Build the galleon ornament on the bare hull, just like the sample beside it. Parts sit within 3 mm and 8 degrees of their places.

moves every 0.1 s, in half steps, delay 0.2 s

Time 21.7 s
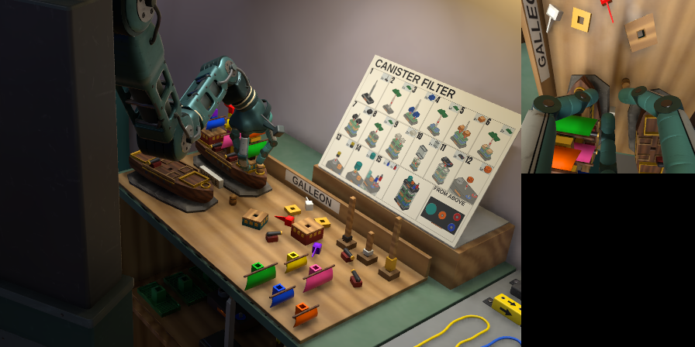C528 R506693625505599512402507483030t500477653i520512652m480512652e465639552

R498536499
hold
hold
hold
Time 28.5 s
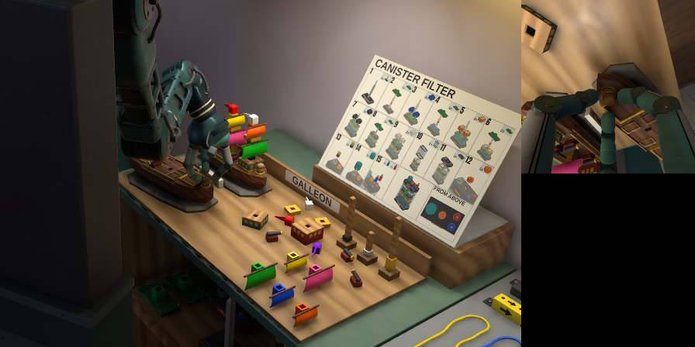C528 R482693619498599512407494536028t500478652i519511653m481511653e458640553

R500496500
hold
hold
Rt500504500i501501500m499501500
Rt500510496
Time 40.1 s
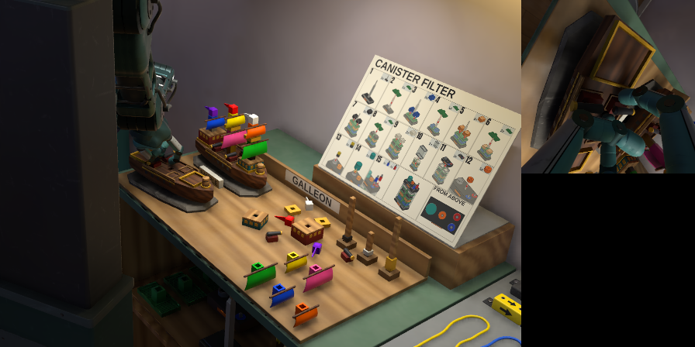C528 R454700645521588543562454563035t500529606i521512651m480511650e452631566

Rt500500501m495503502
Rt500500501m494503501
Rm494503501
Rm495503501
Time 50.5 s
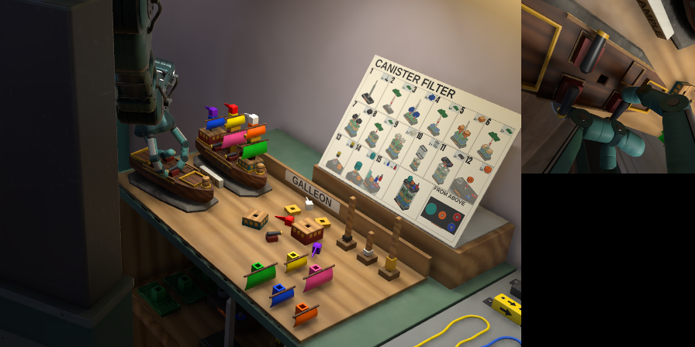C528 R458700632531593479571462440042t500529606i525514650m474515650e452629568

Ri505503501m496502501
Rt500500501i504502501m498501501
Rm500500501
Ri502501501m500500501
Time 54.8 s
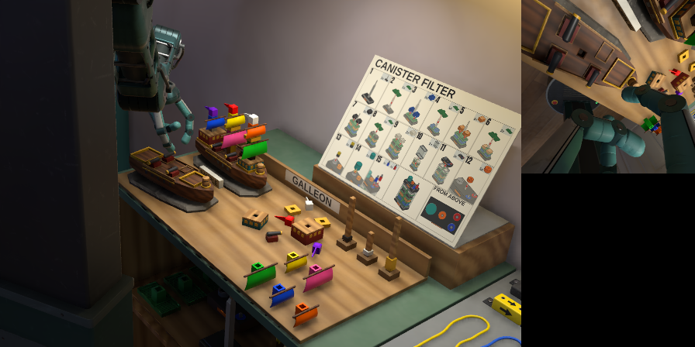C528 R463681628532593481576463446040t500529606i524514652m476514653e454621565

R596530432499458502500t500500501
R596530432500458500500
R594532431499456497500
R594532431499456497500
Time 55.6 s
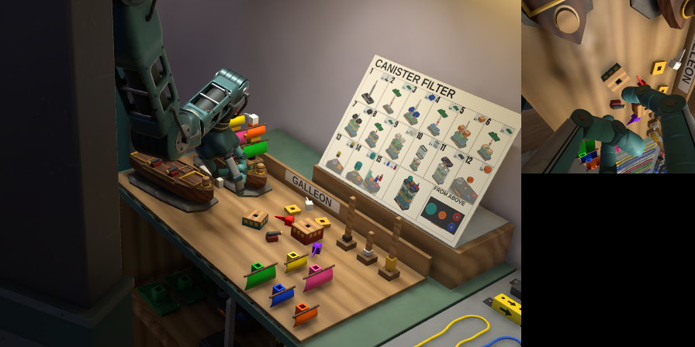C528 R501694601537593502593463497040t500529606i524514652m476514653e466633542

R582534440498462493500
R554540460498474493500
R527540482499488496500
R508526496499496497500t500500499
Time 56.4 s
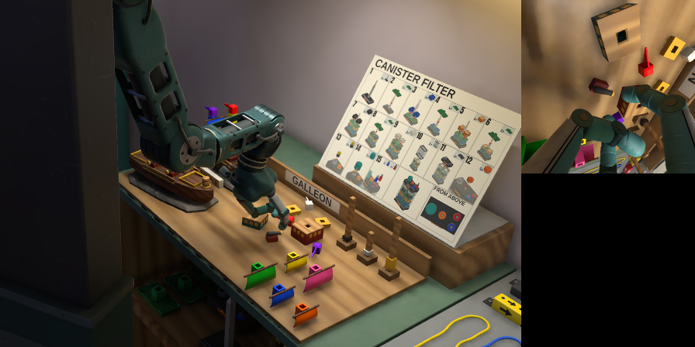C528 R521705587540591512587458526040t500529606i524514652m476514653e471634535

R500520500
R500540500
R500548500
R500544500t500500499
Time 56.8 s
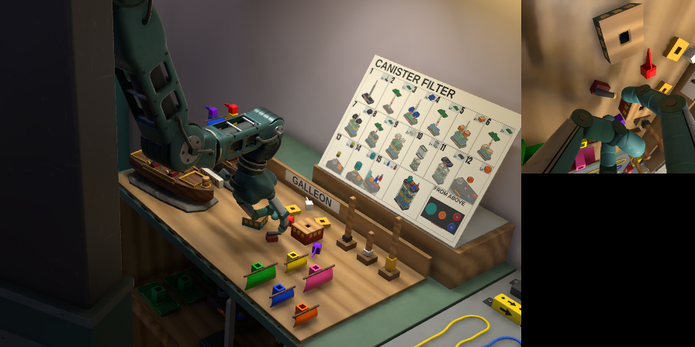C528 R521707587540591512587458526040t500529606i524514652m476514653e471634535

R500526500t500500499
R500510500t500500501
hold
hold
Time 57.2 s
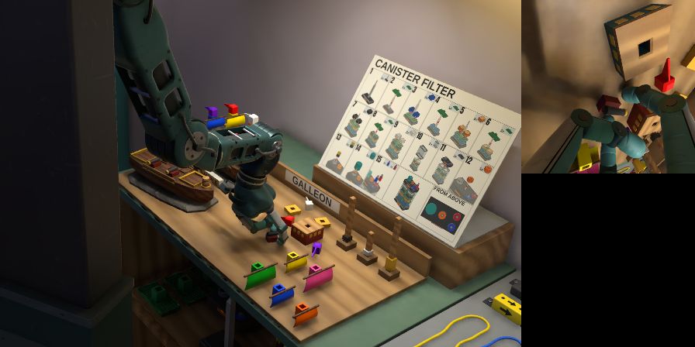C528 R521715587540591512587458526040t500529605i524514652m476514653e473633537

Ri497499501m503499501
Rt500500499i495497499m506497498
Ri494497498
Ri494497498m506497498
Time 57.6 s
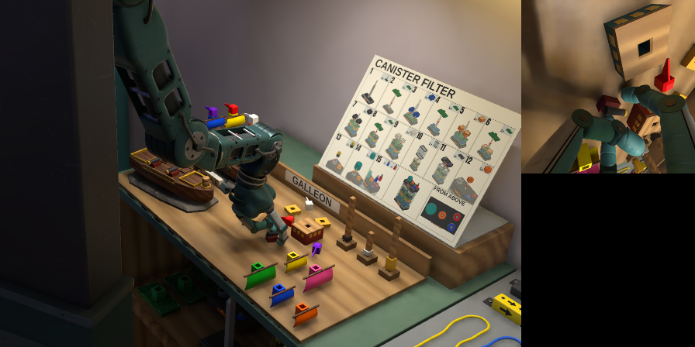C528 R521715587540591512587458526039t500529607i523513653m477513653e473633537

Rt500500501i494497498m506497498
Ri494497497m506497497
Ri494497497m506497497
Ri494497497m506497497
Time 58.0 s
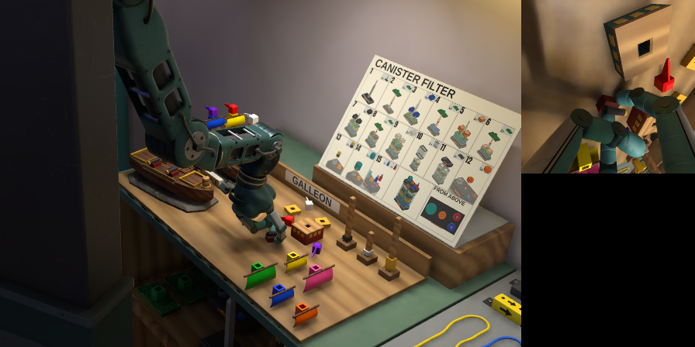C528 R521715587540591512587458526028t500529606i516509650m484509651e473633537

Rt500500499
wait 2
R500476500
R494452506t500500501
R472438526500492500500
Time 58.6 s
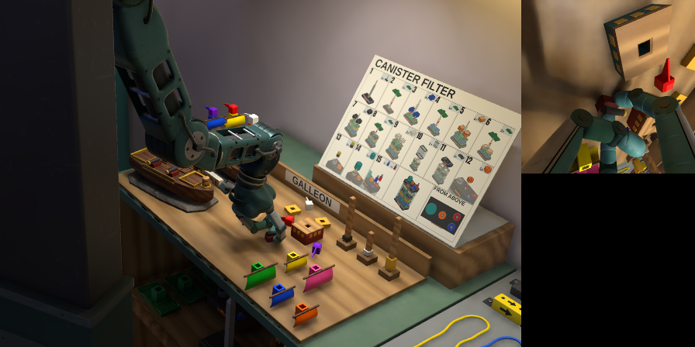C528 R521715587540591512587458526027t500529606i516509650m485509650e473633537

R444440551499484502500
R427444570499478502500
R418450577497474501500
R417452579499474502500
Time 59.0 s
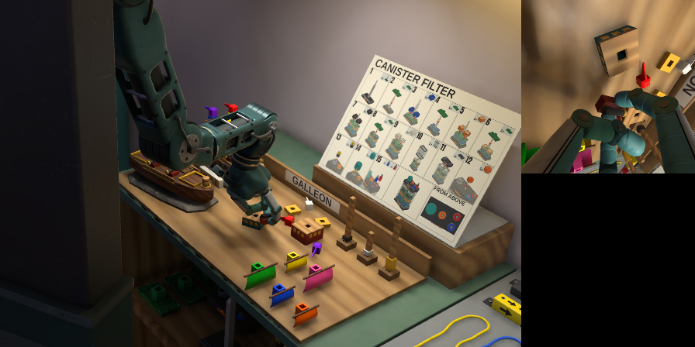C528 R513702594539591515585458532027t500529607i516509650m485509650e469634538

R417454581499474502500
R415456579500474500500
R415460579500472500500
R413476580502472501500
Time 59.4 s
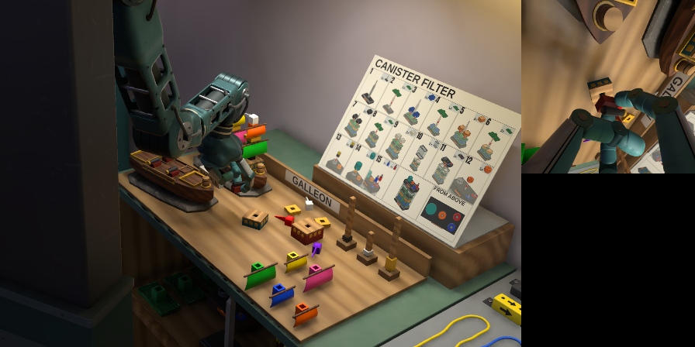C528 R498694609536591520579459546027t500530607i516509650m485509650e466632544

R411494586502472501500
R414514582502472501500
R421522576503474499500
R444532552502482501500
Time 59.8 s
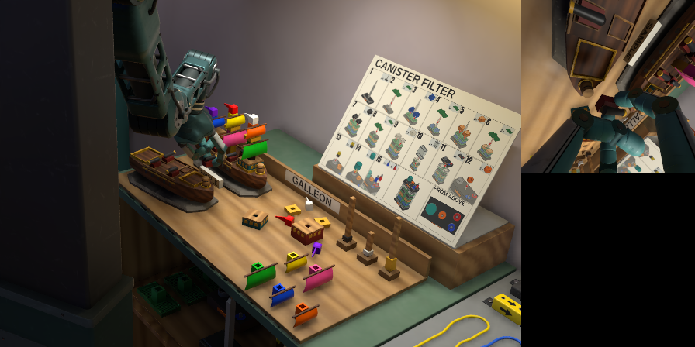C528 R478689628531591528567458562027t500530607i516509650m485509650e460625559

R469536529500490500500
R490526509
hold
R503500499502500501500
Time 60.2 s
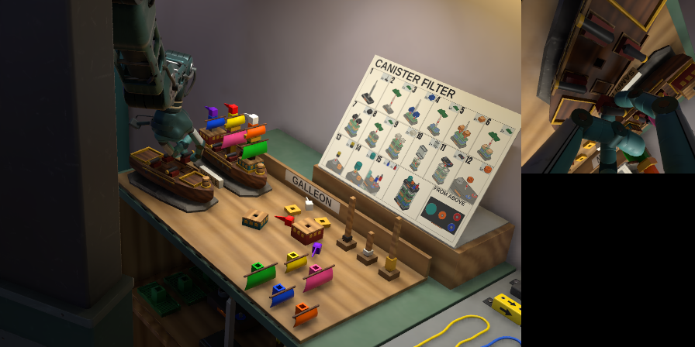C528 R468695637528591531560458568027t500530607i516509650m485509650e457619567

hold
hold
R502512501499500504500
R504522501496502505500
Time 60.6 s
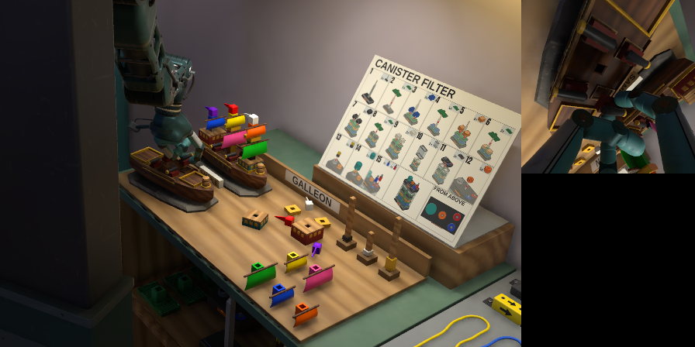C528 R468696637528590532559457568027t500530607i516509650m485509650e457619567

R504522501496502505500
R502516501
hold
hold
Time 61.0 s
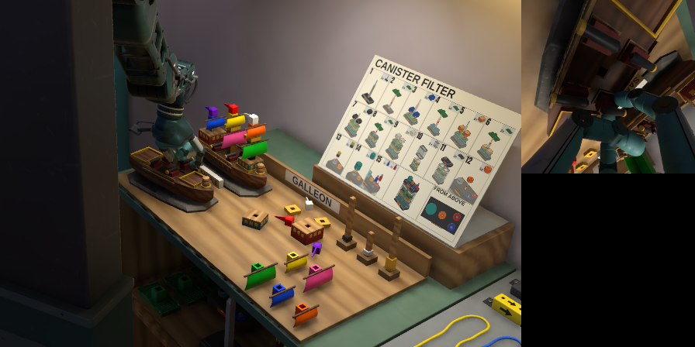C528 R468699637526592530561460569027t500529607i516509650m485509650e458616571

hold
Ri502501500m497501500
hold
Ri503501500
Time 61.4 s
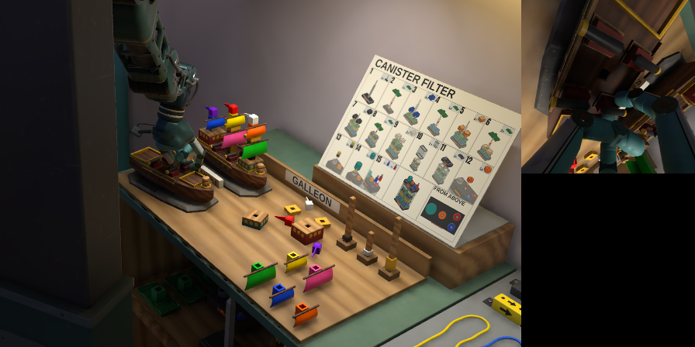C528 R468700637526592530561460569027t500530607i516509650m485509650e458615572

Ri503501500m497501500
Rt500500499i503501499m497501499
hold
Ri503502499m497502499
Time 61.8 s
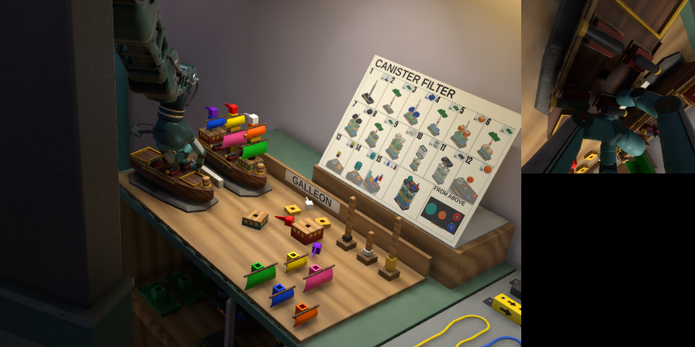C528 R468700637526592530561460569030t500529607i518510650m482510650e458615572

Rt500500501i505503502m495503502
Rt500500501i503502502m497502502
Ri500500501m499501501
Ri499499501m500500501
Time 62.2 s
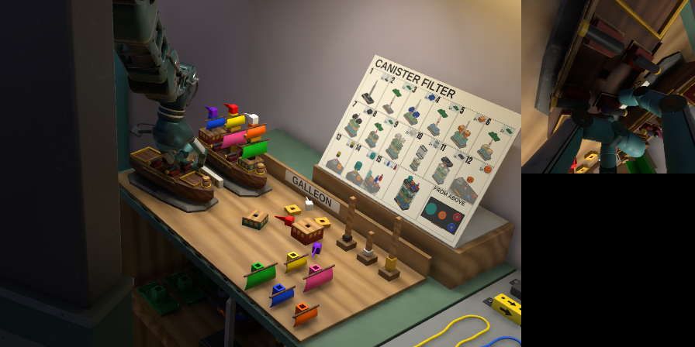C528 R468700637526592530561460569036t500530606i521512649m479512649e458615572

Rt500500499i500500501m500500501
R500498500m501500501
R502480501i502501501
R504458499502502501500i502501501m499501501
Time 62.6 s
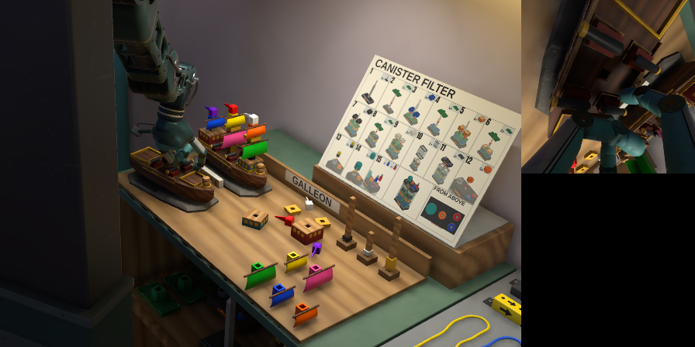C528 R468700637526592530561460569037t500530606i522513651m478513651e458615571

R525442483504518508500m498501501
R550442465506538515500t500500501
R577456448509558522500
R591474440510568527500t500500499
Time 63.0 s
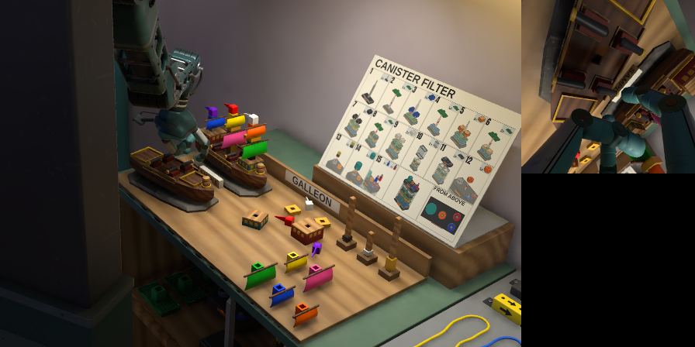C528 R471691636525592530567461563039t500529606i524514652m477513652e459620566

R599484435509574529500
R598484437510576527500t500500499
R596484436509576524500t500500501
R596484436509576524500
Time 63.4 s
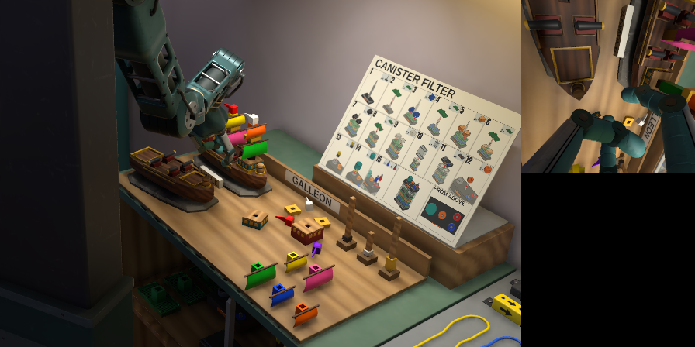C528 R492685622520595524596476515039t500530605i524514652m477513652e470628550

R596484436507576523500
R596484436505576521500
R596484436506576519500t500500499
R596486436504576518500
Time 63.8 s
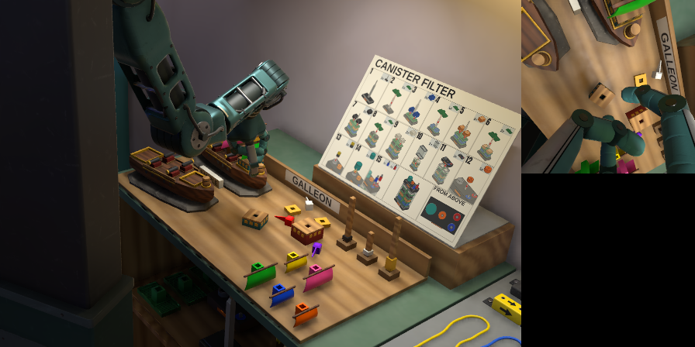C528 R509682610516597520594491468039t500530606i524514652m477513652e475630542

R594486435502576518500
R596482438502578518500t500500501
R596484438501578515500
R596484438501578515500
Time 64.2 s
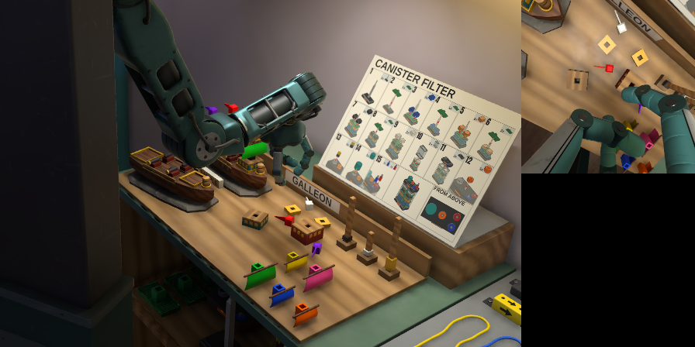C528 R531679595512598514559505419040t500530606i524514652m477513652e482631534

R594484435499576515500
R596484436498578512500t500500499
R596484436498578512500
R596484438496578511500
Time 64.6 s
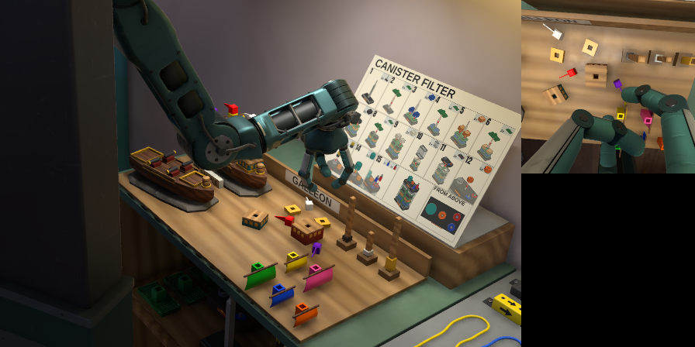C528 R548676584507599510514509401040t500530607i524514652m477513652e487629531

R594484437495578509500t500500501
R594484437495578509500t500500501
R591484439495576507500
R585488443494570506500
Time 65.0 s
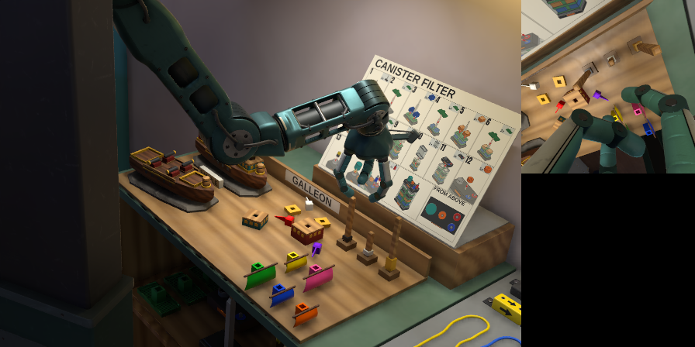C528 R568673570503600504459505409040t500530606i524514652m477513652e496625529

R561510460495550502500t500500499
R531528479496528501500
R508526494
R500510500t500500501
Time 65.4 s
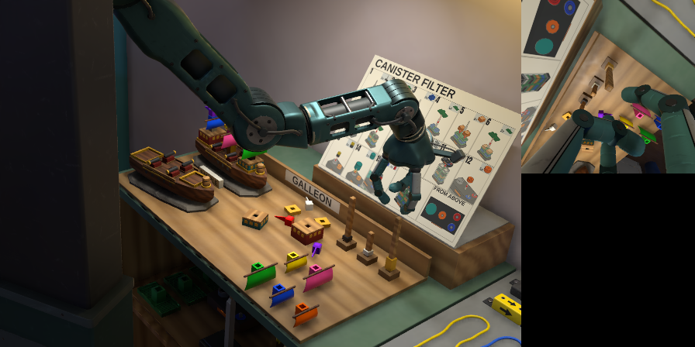C528 R583674560500600501424500435040t500530606i524514652m477513652e507618529

hold
hold
Rt500488520i494496500m506497500
Rt500458542
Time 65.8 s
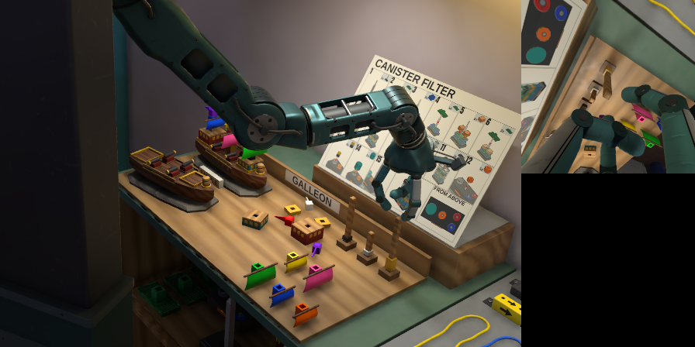C528 R583675560500600500423500436040t500530607i524514652m477513652e507618529

Rt500457540
hold
Rt500482508
Rt500491503
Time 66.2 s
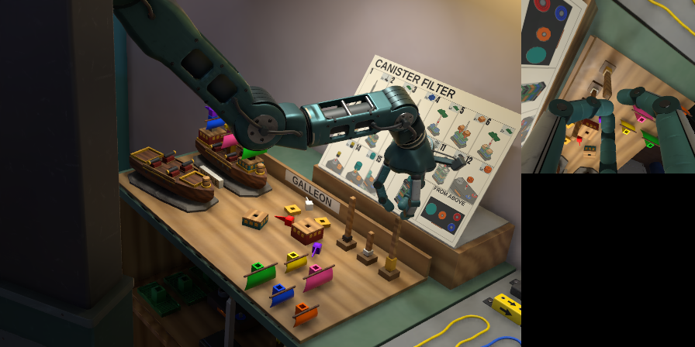C528 R583675560500600500423500436017t500492647i518511652m482510652e506618529

hold
Rt500498501
Rt500499501
R500502500
R500506500
R499516502
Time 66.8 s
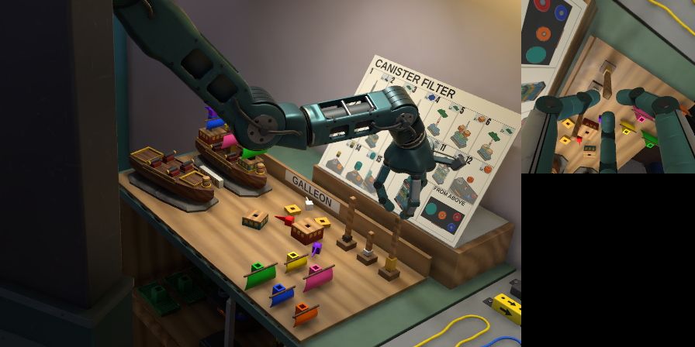C528 R583675560500600500424500436024t500480652i518510652m482510652e506618529

R499528502
R497540501
R498544499
R498542499
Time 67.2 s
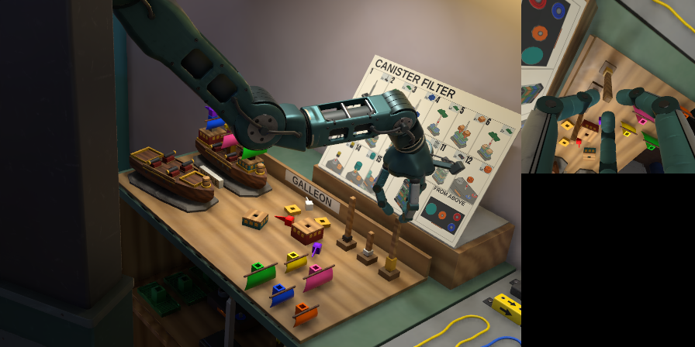C528 R583678560500600500424500436024t500479653i518510652m482510652e507617529

R500534500
R500520500
hold
hold
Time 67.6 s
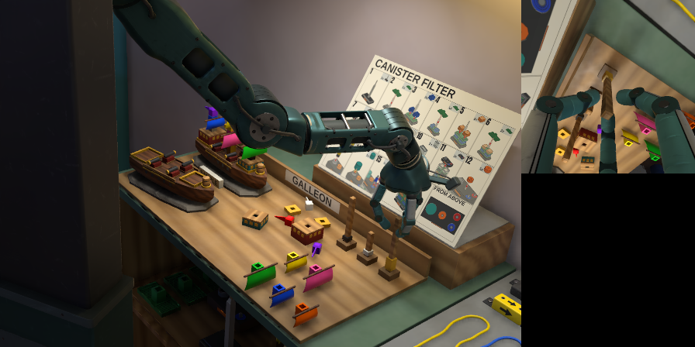C528 R583687560500600500424500436024t500479653i518510652m482510652e507617529

hold
Rt500506500i497498501m504498501
hold
Rt500506500i496498500m504498500
Rt500506500i495497500m505497500
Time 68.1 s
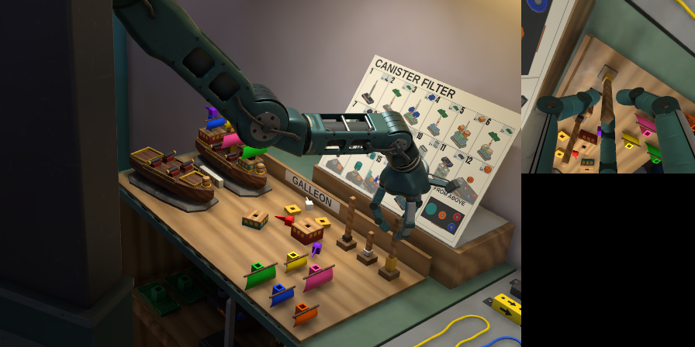C528 R583688560500600500424500436021t500482653i517510652m484509653e507617529

Rt500506500i495497500m505497500
Rt500506500m505497500
Rt500502499i499499499m502499499
Rt500504497i494497496m506497496
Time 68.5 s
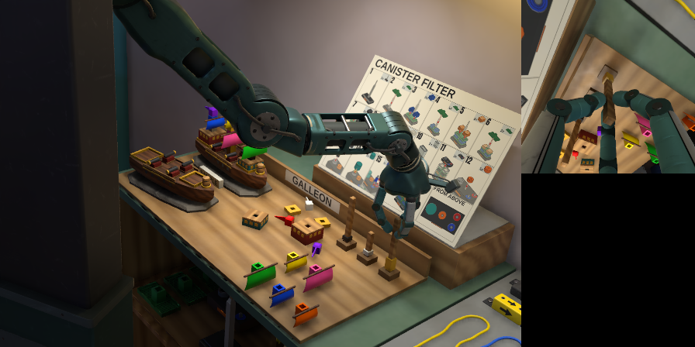C528 R583688560500600500424500436010t500489653i512507653m488507653e507617529

Rt500506496i490494494m510494494
Rt500508496i487493493m512493493
R500488500
R500464500
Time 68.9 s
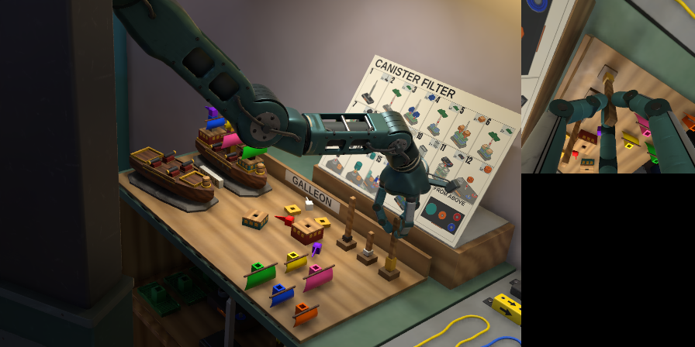C528 R583688560500600500424500436007t500491652i512507652m489506653e507617529

R489436509500496500500
R469416521500488500500
R446410534500478500500
R429416545499472502500
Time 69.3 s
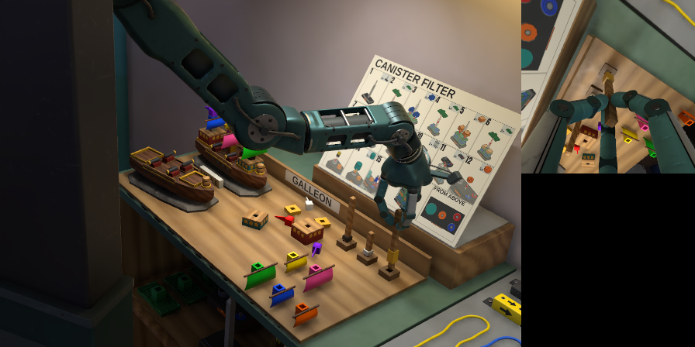C528 R582681560500600500424500435006t500491652i511506652m489506652e506618529

R413438555499466502500
R399466564499460502500
R391490570499456502500
R390496572499456502500
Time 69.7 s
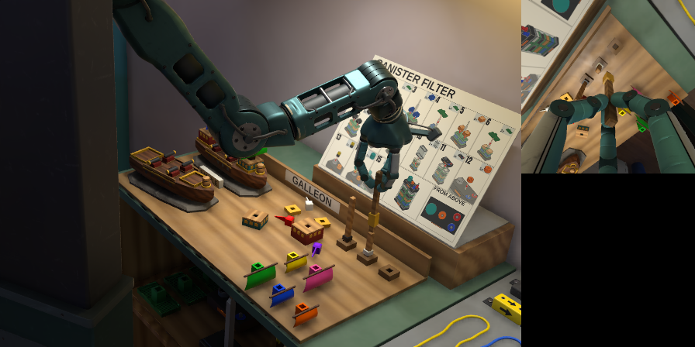C528 R569664569501600500437501422006t500491652i511506652m489506652e498623531

R391498570499456502500t500506497i488494494m512494493
R391498570499456502500
R391498570501456503500i488494494m512494493
R393496569501456503500i488494493m512495493
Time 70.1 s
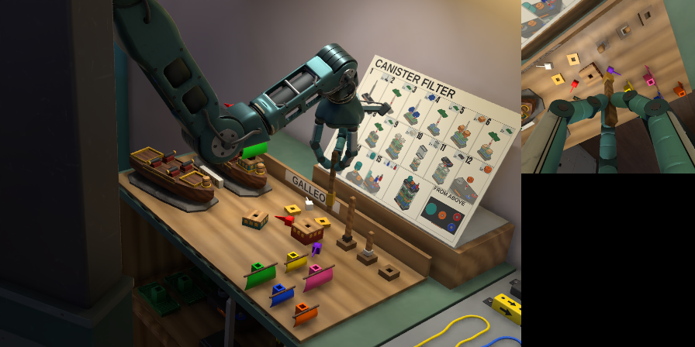C528 R544663585501600499467500405006t500491652i511507652m490506652e485629535

R392496568499456502500i488494493m512495493
R393494569500456500500i488494493m512495493
R392496568502458501500i488495494m512495494
R393496569501458503500i488495494m512495494
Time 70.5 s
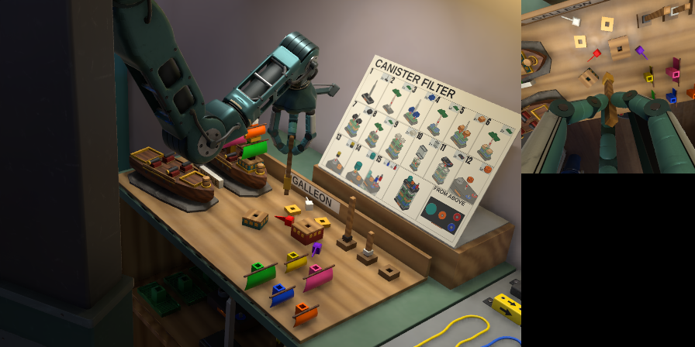C528 R522662599501600499498499400006t500491652i511506652m490506652e478631539

R392498568499458502500i488495494m512495494
R393496569499458502500i488495493m513495493
R393496569502456501500i488495493m513495493
R393496569502456501500i488495493m513495493
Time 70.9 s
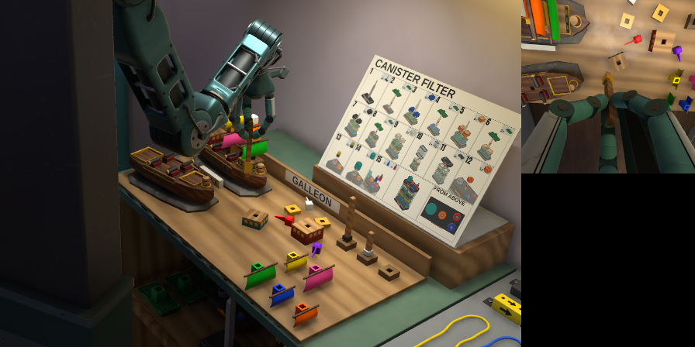C528 R503661611501600499524499403006t500491652i511506652m489506652e473630544

R392498568502456501500i488495494m513495493
R391498570499458502500i488495494m513495493
R396508568499458502500i488495494m513495493
R402520563501462503500i487495493m513495493
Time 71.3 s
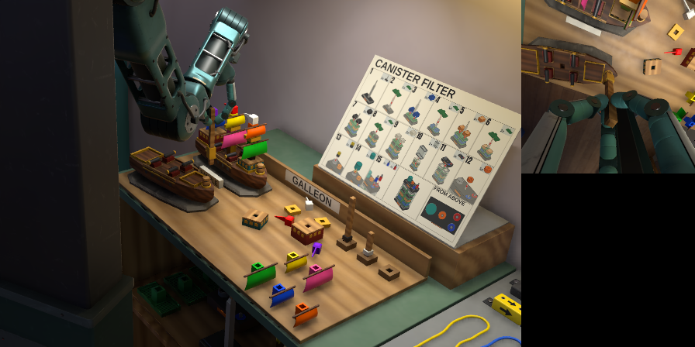C528 R481661625501600500553499415006t500491652i511506652m490506652e468627553

R424536548502470501500i487495493m513496493
R457544527502482501500i487495493m513496493
R484540509i487495493m513496493
R497520501i487495493m513496493
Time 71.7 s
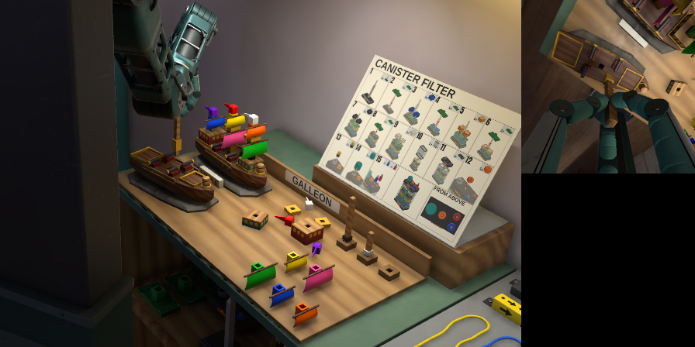C528 R461665638501600499573499432006t500491652i511506652m490506652e462622563

Ri487495493m513496493
Ri487495493m513496493
Rt500505497i487495493m513496493
R501508503i487495493m513496493
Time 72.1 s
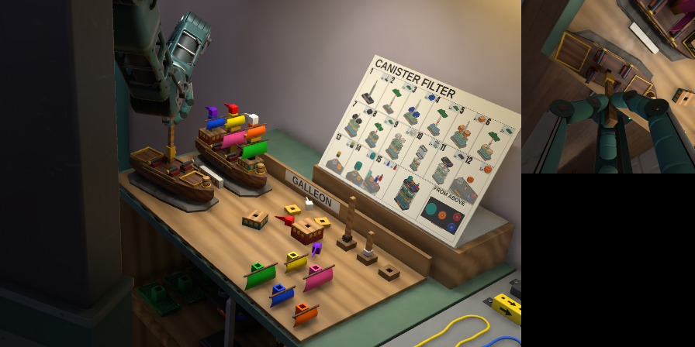C528 R459670639500600500576500434006t500491652i511506652m490506652e461622563

R501520504499502497500i487495493m513496493
R499526504497502497500i487495494m513496494
R499522504i487495494m513496494
R499520502i487495494m513496494
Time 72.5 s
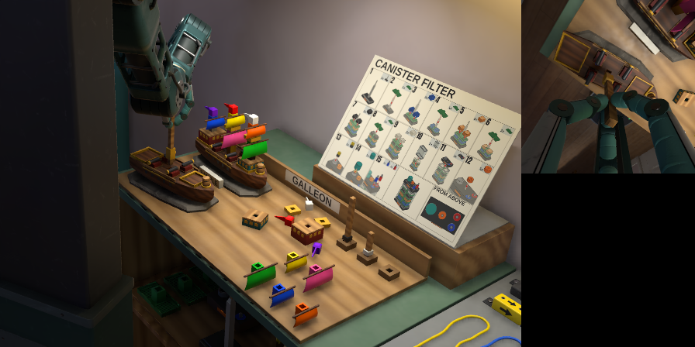C528 R459672639501600499575499434006t500491651i511506652m490506652e460622563

R500526500i487495493m513496493
R499524497i487495493m513496493
Rt500505498i487495493m513496493
R500502500i487496493m513496493
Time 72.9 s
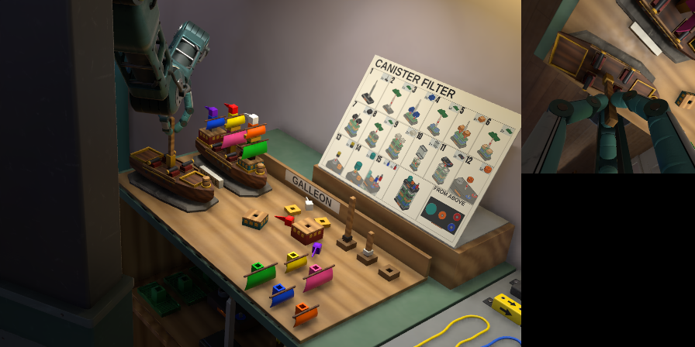C528 R459677640502600498575498434006t500491651i511506652m490506652e460621564

Ri487496494m513496494
Ri487496493m513496493
Rt500503499i493498497m507498497
R500500500t500500499i499500500m501500500
Rt500499500i501500500m499500500
R500500500t500498500i501501500m499501500
Rt500498500i502501499m498501499
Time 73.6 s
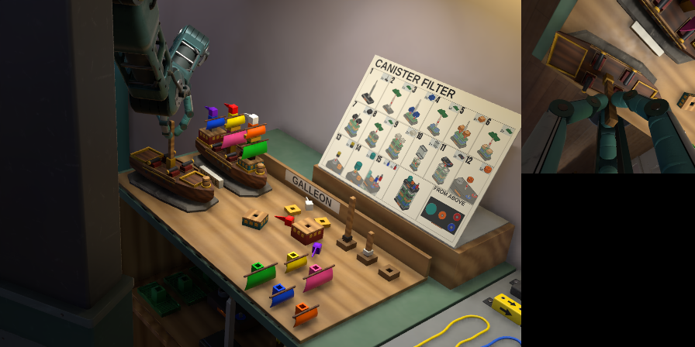C528 R459678640502600499575498434008t500490652i512507653m488507653e460622563

Rt500497500i502501499m498501499
R500486500t500490500i508504499m492505499
R500464500t500485500i512507500m488507500
R510438495500504500500t500481501i515509501m485509501
R527418484500512500500t500481501i516509501m484509501
